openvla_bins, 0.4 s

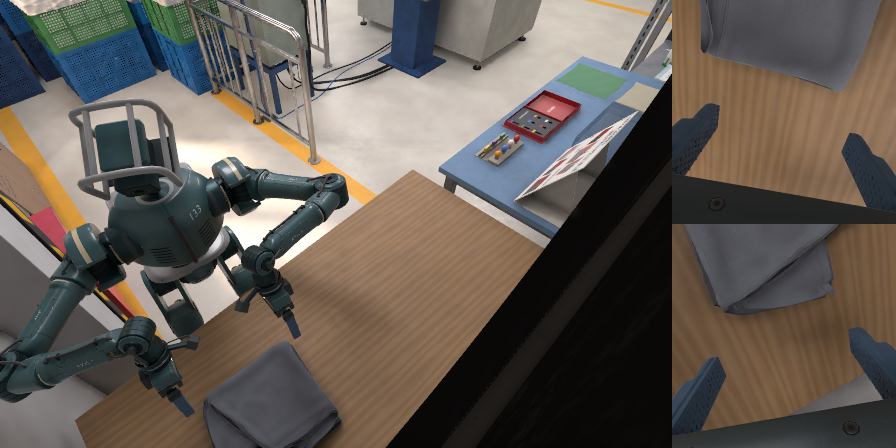R -360 395 901, 22 80 55, 55 37 -75, 103. L -130 252 1002, 24 81 54, -54 -36 76, 103. Base. Camera 1945, -5 -65 -76

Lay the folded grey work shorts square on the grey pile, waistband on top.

128 129 94 142 119 132 255 149 116 103 142 120 132 255 128 128 128
